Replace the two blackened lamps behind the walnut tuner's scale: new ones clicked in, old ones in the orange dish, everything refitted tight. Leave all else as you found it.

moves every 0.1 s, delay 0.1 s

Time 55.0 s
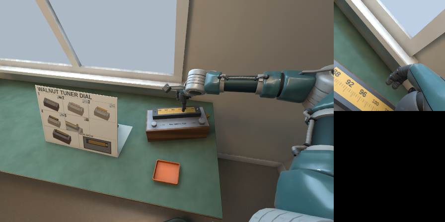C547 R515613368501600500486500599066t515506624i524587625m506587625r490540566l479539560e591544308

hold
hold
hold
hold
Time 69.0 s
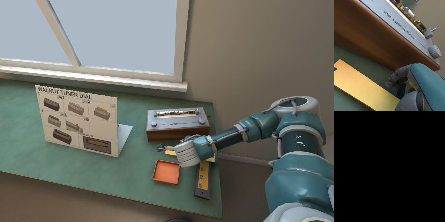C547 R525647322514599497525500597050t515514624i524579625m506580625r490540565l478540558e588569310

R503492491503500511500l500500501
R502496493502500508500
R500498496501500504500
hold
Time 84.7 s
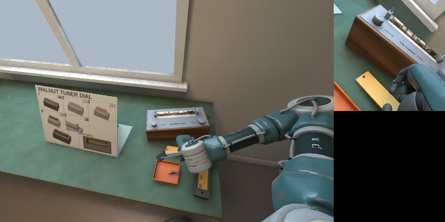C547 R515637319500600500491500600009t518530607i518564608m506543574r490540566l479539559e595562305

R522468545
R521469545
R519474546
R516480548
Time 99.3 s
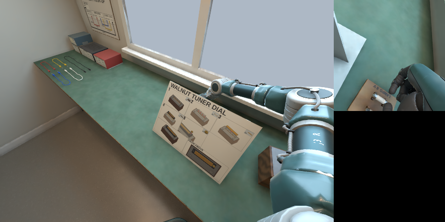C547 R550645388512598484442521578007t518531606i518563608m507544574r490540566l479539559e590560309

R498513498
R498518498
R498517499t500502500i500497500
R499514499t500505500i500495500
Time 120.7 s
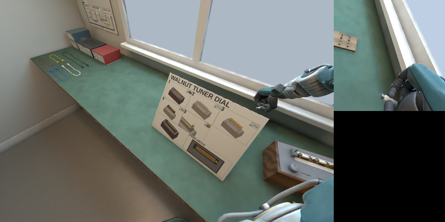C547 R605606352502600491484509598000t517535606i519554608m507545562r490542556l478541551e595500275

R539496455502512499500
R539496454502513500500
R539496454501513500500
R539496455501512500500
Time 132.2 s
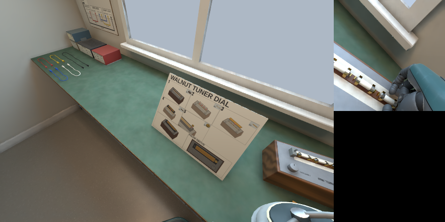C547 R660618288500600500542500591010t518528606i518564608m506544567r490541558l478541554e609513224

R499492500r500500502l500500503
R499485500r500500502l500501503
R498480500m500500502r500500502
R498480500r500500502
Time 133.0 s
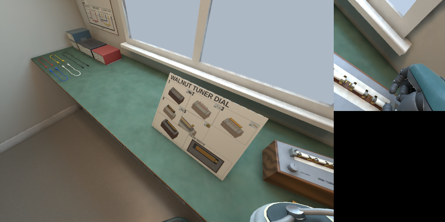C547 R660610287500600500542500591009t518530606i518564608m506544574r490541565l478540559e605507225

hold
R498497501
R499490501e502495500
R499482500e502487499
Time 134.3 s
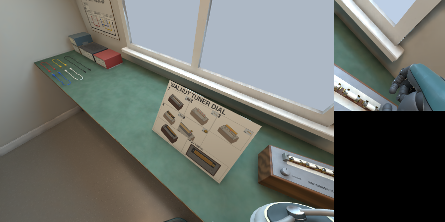C547 R660610288500600500542500591009t518530606i518564608m506544574r490540566l479539559e605507224

Rt500499501i500501502
Rt500493509i499509511m499501511
Rt501478517i501524517m498514534
Rt500468516i504534513m499537546
Rt498467507i505530504m500557537
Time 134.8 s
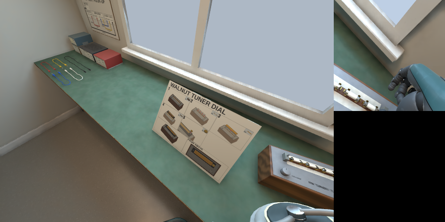C547 R660610287500600500542500591035t518516620i517583623m505549599r490540566l479539559e605507224

Ri506516499m502548516
Rt498490498m502528502
Rm501510499
Ri500501500
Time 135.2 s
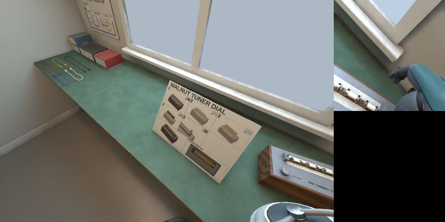C547 R660610287500600500542500591096t516489623i524605624m506604625r490540566l479539559e605507224

hold
hold
B494497494
B483491482
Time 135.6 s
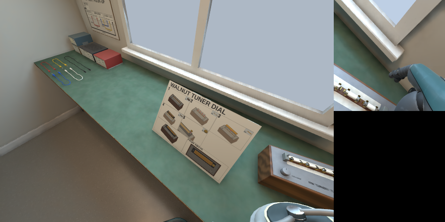C547 R660610287500600500542500591096t516488623i524606624m506606625r490540566l479539559e605507224

B469484466
B457479453
B449476445
B446475443
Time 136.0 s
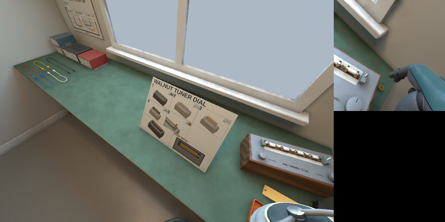C547 R660610287500600500542500591096t516488623i524606624m506606625r490540566l479539559e604507227

B449476446
B457479454
B469485467
B484492482
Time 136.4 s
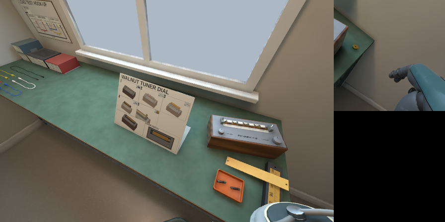C547 R659610288500600500542500591096t516488623i524606624m506606625r490540566l479539559e602507228

B495496492
B499492492
B496482483
B491471472
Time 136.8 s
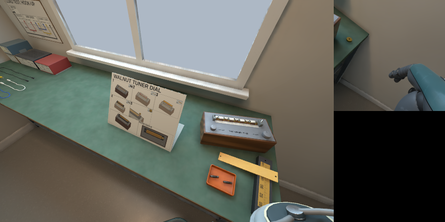C547 R660609288501600500542500591096t516488623i524606624m506606625r490540566l479539559e606506225

B487463463
B485458458
B484456456
B484457456
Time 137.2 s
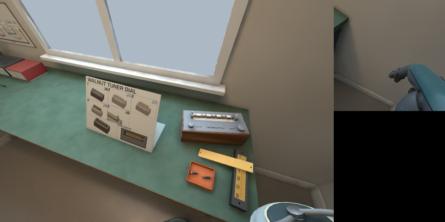C547 R660610287500600500542500591096t516488623i524606624m506606625r490540566l479539559e603507226

B485459458
B488464463
B490470470
B493479478
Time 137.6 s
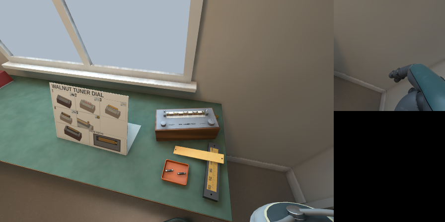C547 R659610287500600500542500591096t516488623i524606624m506606625r490540566l479539559e602507225

B496488488
hold
hold
hold
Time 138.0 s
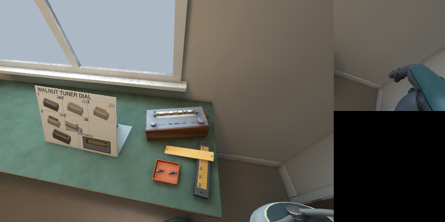C547 R659610288500600500542500591096t516488623i524606624m506606625r490540566l479539559e604507224

hold
hold
hold
hold
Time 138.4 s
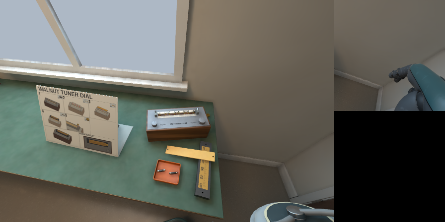C547 R660610287500600500542500591096t516488623i524606624m506606625r490540566l479539559e605507224

hold
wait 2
R497501504501500500500
R492506514503499500500
R483512529505498499500
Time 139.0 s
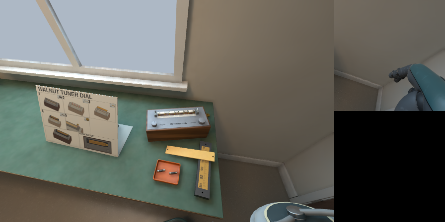C547 R660610288500600500542500591096t516488623i524606624m506606625r490540566l479539559e605507224

R473517545508497499500
R461520558509496499500
R449520566510496499500
R437517568508496500500e520536516
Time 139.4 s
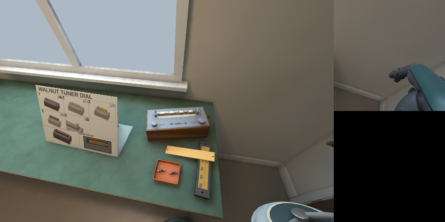C547 R650616304501599510538490592096t516488623i524606624m506606625r490540566l479539559e610515225

R425512566506496500500e520541518
R415506558501494501500e518542521
R408499549498491501500e515539526
R407494535495488501500e511536529
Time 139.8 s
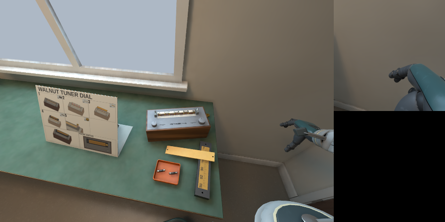C547 R622622330499598518533483593096t516488623i524606624m506606625r490540566l479539559e618530232

R410489521493486499500e508532529
R417486509492484498500e506527527
R428485500492484498500e503521526
R443486494493485498500e501515521
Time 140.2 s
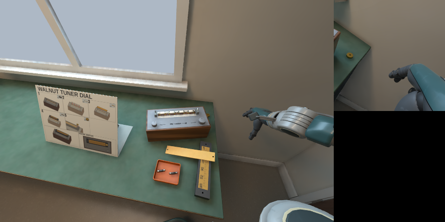C547 R586618340498600509515492599096t516488623i524606624m506606625r490540566l479539559e621543243

R459489492494488498500e500510516
R476492493496492498500e500506509
R489496496
hold
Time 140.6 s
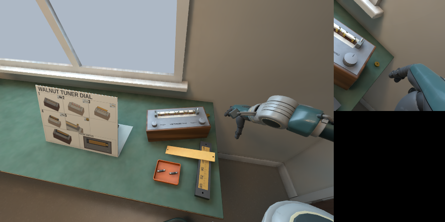C547 R569613337500600500498500600096t516488623i524606624m506606625r490540566l479539559e622547250

hold
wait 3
R499500498
hold
hold
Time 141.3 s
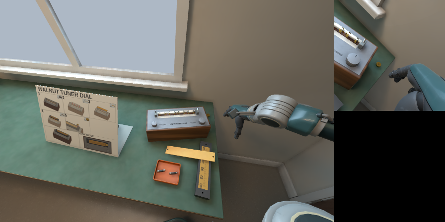C547 R568613337500600500497500600096t516488623i523606624m506606625r490540566l479539559e622548250

hold
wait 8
R497507494t499506502i500498501m500498500
R494517488500502499500t499514502i500493501m500492500
R491530480500504497500t500517501i500489501m500488500
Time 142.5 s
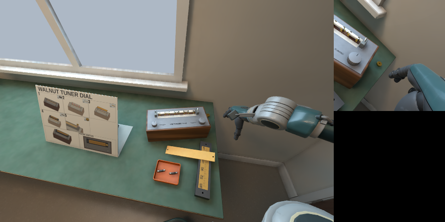C547 R568615336500600500497500600096t515491624i523605625m506605625r490540566l479539559e622548250

R489538475500506496500i500488500m500488500
R486542472500507496500t500510500i500489500m500488500
R482539474499507496500t500507500i500488500m500488500
R470529482499506495500i500499500m500497500
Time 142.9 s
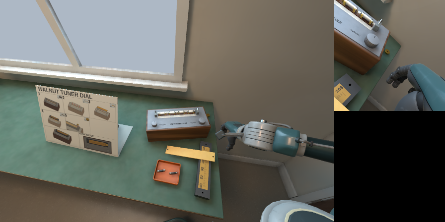C547 R564630326505600499506500600066t515508624i523589625m506589625r490540566l479539559e621549254

R459519490499506495500t500511499i500498500m500499500r500501499
R449511496500507495500t500501500i500498500m500498500r500501500
R446507499500507496500t500501500i500495500m500495500r500500501
R444505500500506496500t500497500i500495500m500495500e458537568
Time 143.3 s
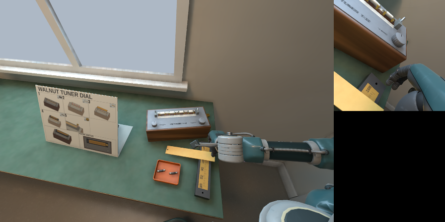C547 R547638322511599498515500599055t515515624i523585625m506585625r490541565l479539559e616560274

R447504499499506496500t500505500i500498500m500498500
R456503499499505496500t501516498i500494500m500494499r500500497l500501498
R468502499499504497500t500502500i500498500m500498500r499500500l500501500
R484501499t500494500l500500501
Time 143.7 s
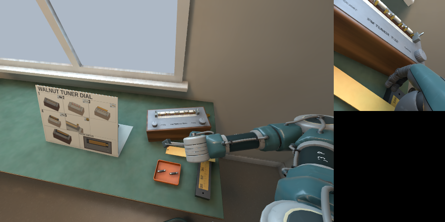C547 R529639322515599496522500597041t516523624i523579626m506579625r490540565l479539558e599574298

R494500499m500502501r500500501
Ri500501500
Rm500501500
hold
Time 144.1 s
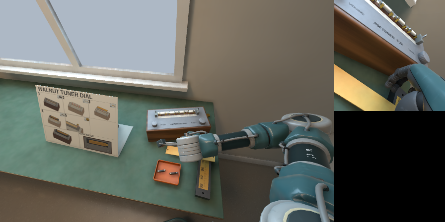C547 R526640322516599496523500597051t515514624i523580625m506580626r490540566l479539560e594577302

R499504499
R499512499
R499519499500501500500
R499520499
R499517499t500506500i500494500m500494500
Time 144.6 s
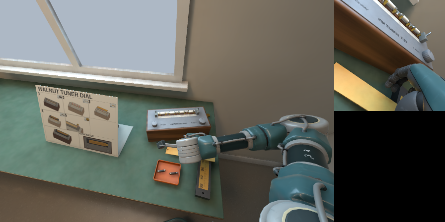C547 R526644322516599496524500597051t515514624i523580625m506580625r490540566l479539560e593579302

R499513499t500511500i500489500m500489500
R499508499501500500500t500504500i500498500m500498500
Rt500507499i500498499m500498499r500501498l500501498
Rt501512498i500497499m500497498r500500497l501500497
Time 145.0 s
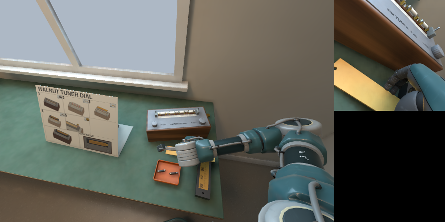C547 R526649322516599496524500597041t515518624i524574626m506574626r490540566l479539560e593581302

R500500499i500495499r500500497l501500497
Ri499494499m500495499r500500497l501501497
Rr500500497l501500498
Rr500500497l500500498
